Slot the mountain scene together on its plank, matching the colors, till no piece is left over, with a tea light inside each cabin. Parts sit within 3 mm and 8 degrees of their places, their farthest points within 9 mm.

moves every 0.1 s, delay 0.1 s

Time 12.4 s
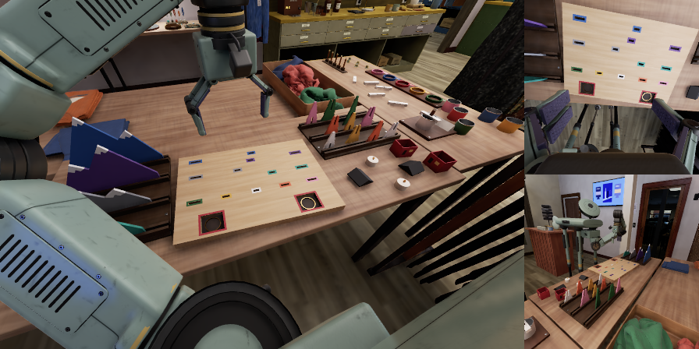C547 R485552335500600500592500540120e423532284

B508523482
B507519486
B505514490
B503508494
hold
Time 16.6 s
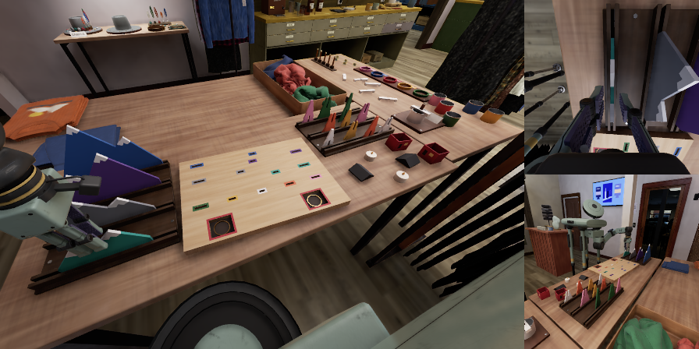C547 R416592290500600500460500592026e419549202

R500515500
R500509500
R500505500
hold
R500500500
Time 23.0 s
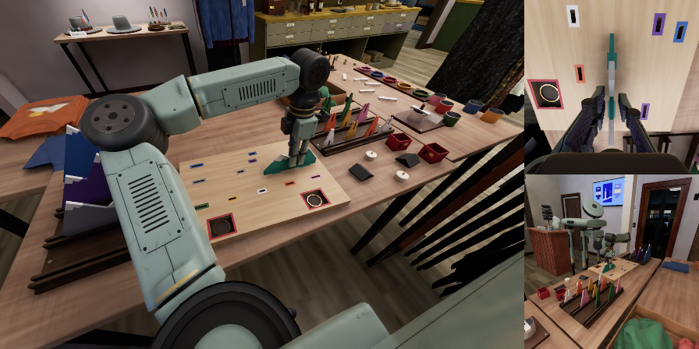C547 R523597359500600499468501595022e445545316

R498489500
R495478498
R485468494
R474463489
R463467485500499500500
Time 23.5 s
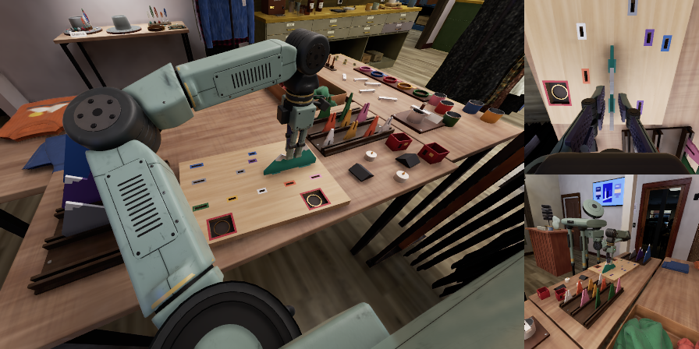C547 R519586357500600499468501595022e443542313

R456474482500499500504
R452481481
R451486480499499501500
R450489480
R451491480499499500500
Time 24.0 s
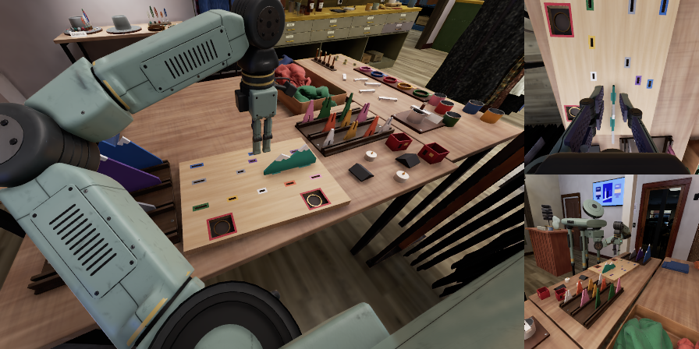C547 R492573346500600500466500594026e425540292

R449493479500499500500
R449494479e477504457
R448495479499499501500e481498452
R449495479e484499454
R449496479499499501500e488496451
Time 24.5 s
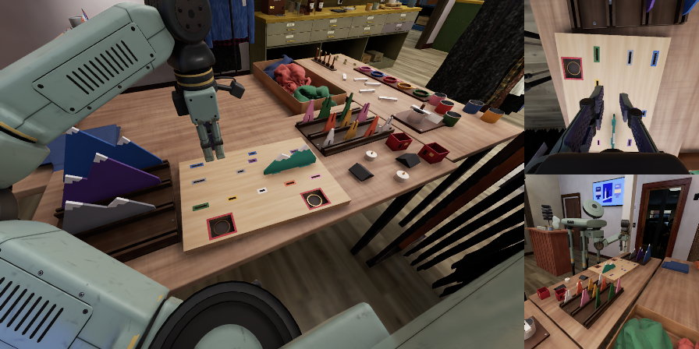C547 R467570336500600500465500594026e414542274

R449497480500498500500e490500453
R449497480e494499455
R449498480e497498457
R450498480500499501500e499500462
R450498480e503496463
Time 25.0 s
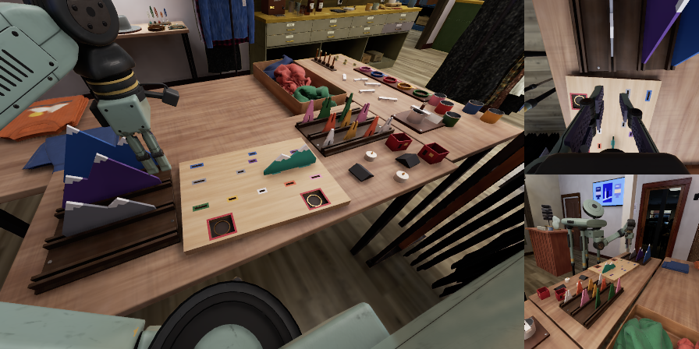C547 R437569324501600500463500593026e409542244

R449499479499499501500e503498466
R449501479e505497469
R450503480500499501500e506497472
R453505481e503503477
R464508485500499500500e499509485
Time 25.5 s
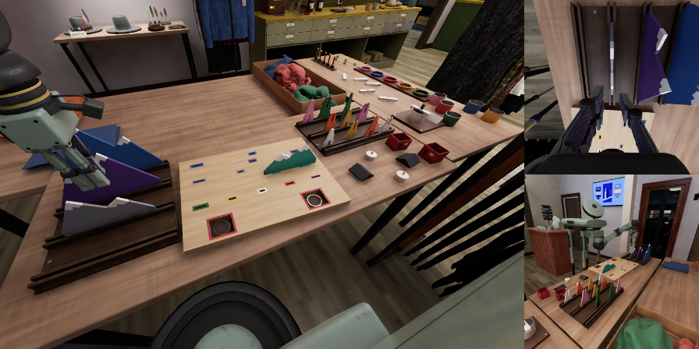C547 R410569312500600500461500592026e411541228

R474512490e498509490
R486511495
R495509498500500501500
R499505500
hold
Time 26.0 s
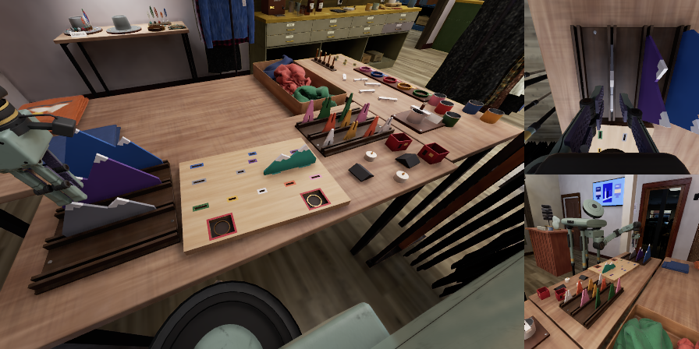C547 R403574309500600500461500592026e411545225

hold
hold
R500500500
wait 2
R500510500
R500520500
R500528500e502502491
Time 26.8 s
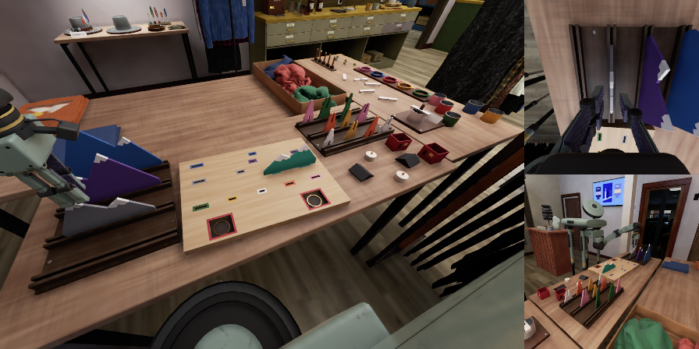C547 R403577309500600500461500592026e410546225

R500531500e504498490
R500529499
R500524500500499500474
R500517501
R500510500
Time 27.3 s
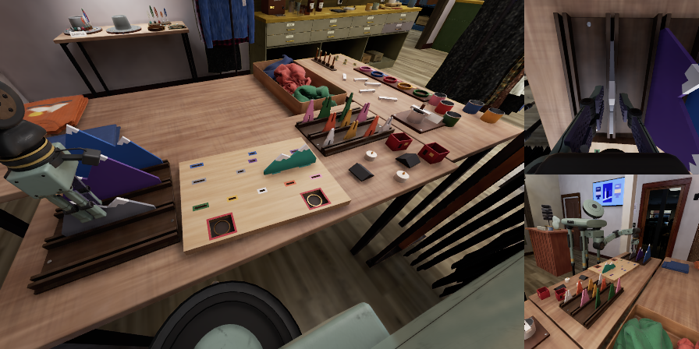C547 R403592309500600500460500592024e411548221

R500504500
hold
hold
hold
hold
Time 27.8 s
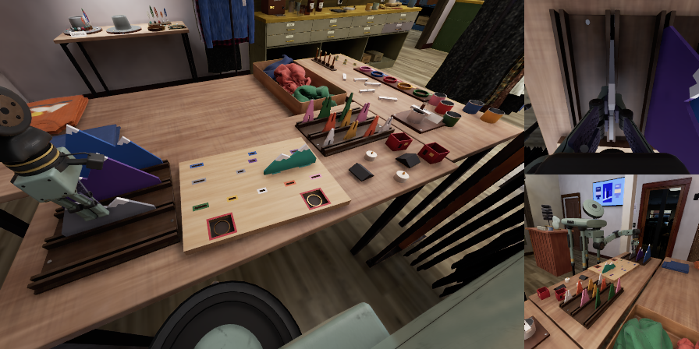C547 R403593309500600500460500592005e410549221

R500489500
R502477501
R513471508500501500500
R526473516
R537479524500502500500
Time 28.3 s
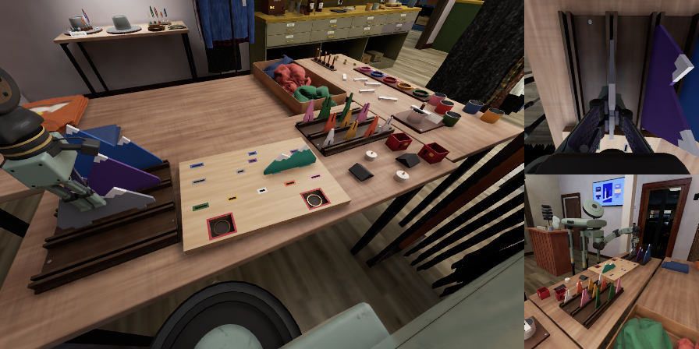C547 R407584312500600500461500592005e411546223

R544487527500502500500
R548492530500502500500
R547496529500502500500
R548498530501502499500e500494538
R548499530501502499500e498502542
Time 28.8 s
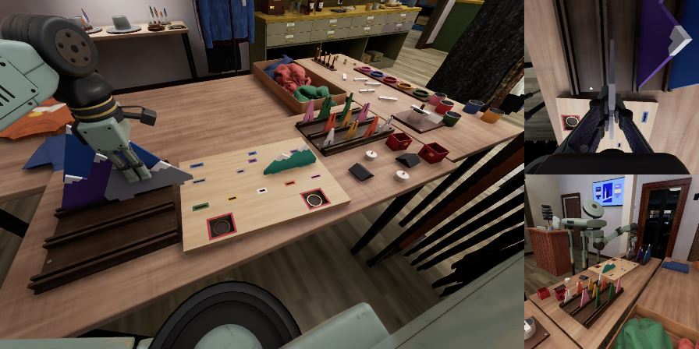C547 R431578327499600499464500593005e412537239

R547501529
R547503529500502500500
R546506529500502500500e505506548
R544510528501502499500e504512547
R533514522501502499500e505508533
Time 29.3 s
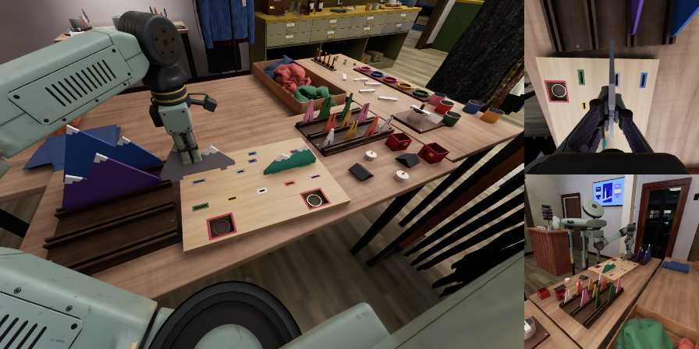C547 R456580343499600499467500594005e413537263

R523515514
R512513507
R504509503
R501505500
hold
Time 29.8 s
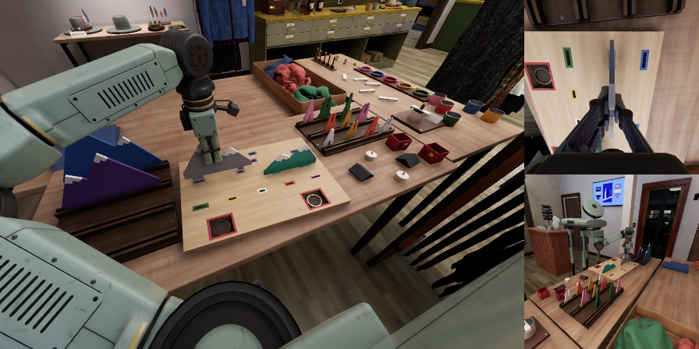C547 R465587348500600500468500595005e415540274

hold
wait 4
R499502501
R499504501
R499505500
R499505500
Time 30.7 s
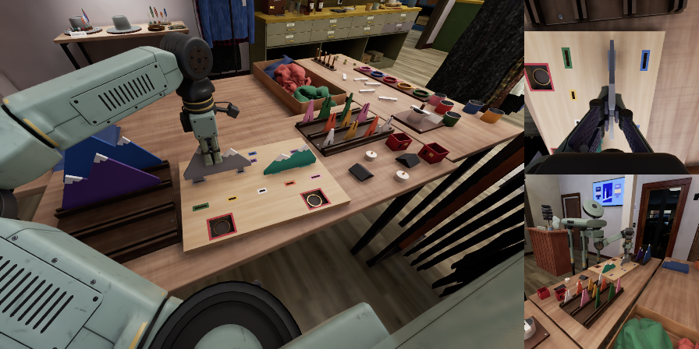C547 R465588348500600500468500595005e415541274

R500505500
R500506500
R500506500
R500507500
R500506500
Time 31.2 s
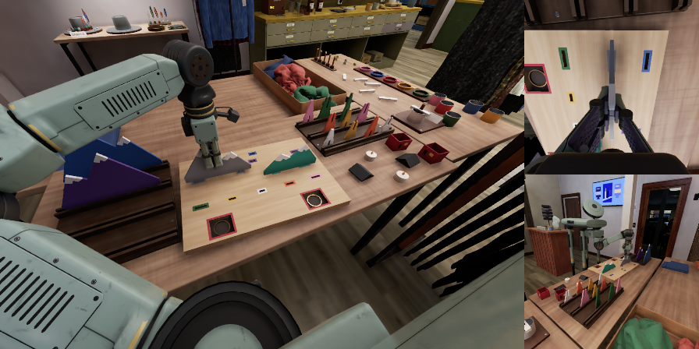C547 R465591348500600500468500595005e414542274

R500505500
hold
hold
R500501500
R500500500500500500516
hold
